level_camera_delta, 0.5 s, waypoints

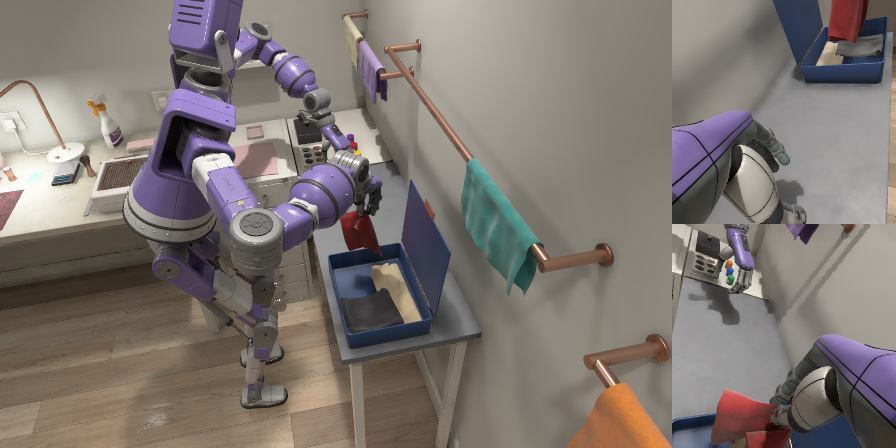R 22 784 958, -2 100 -2, 44 2 90, 0, tips 15 38 125, 22 51 126, 3 52 126, -12 47 122. L -66 903 1340, -19 97 -13, -81 -8 58, 48, tips 15 -15 125, 21 -78 125, 4 -78 125, -12 -79 122. Base. Camera 1757, -4 65 76, 100 6 0

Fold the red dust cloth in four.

R492487562502538498500t501513496i498493498m500496498r500501500 L531477473466488512501t500500500i500500500m500500500r500500500 B500500500
